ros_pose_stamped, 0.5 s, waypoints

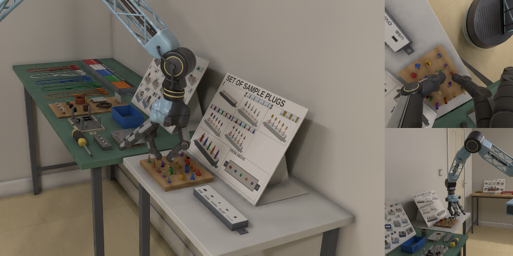R 661 83 87, -12 5 -99, -91 39 13, 12, tips 0 -19 175, 30 122 159, 0 17 178, -30 122 159. Camera 367 -1213 676, 26 90 -36, 96 -27 3
pose: {position: {x: 0.6614, y: 0.0829, z: 0.0866}, orientation: {x: 0.552, y: -0.831, z: -0.052, w: 0.037}}
gripper: {position: 0.0125}
thumb: {thumb_x: 0.0000, thumb_y: -0.0191, thumb_z: 0.1755}
index: {index_x: 0.0303, index_y: 0.1223, index_z: 0.1592}
middle: {middle_x: 0.0000, middle_y: 0.0167, middle_z: 0.1777}
ring: {ring_x: -0.0303, ring_y: 0.1222, ring_z: 0.1592}

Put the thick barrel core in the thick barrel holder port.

pose: {position: {x: 0.6592, y: 0.0741, z: 0.0448}, orientation: {x: 0.552, y: -0.831, z: -0.052, w: 0.037}}
gripper: {position: 0.0127}
thumb: {thumb_x: 0.0000, thumb_y: -0.0175, thumb_z: 0.1755}
index: {index_x: 0.0303, index_y: 0.1255, index_z: 0.1560}
middle: {middle_x: 0.0000, middle_y: 0.0154, middle_z: 0.1778}
ring: {ring_x: -0.0303, ring_y: 0.1255, ring_z: 0.1560}
